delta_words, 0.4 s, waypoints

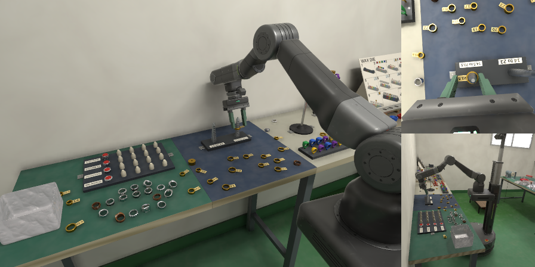R 159 487 1003, 14 93 -34, -92 0 -38, 49. Base. Camera 1358, -2 47 88, 100 3 0

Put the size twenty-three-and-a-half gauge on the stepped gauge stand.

R down 35 tipaway 1 close 10 B500500500
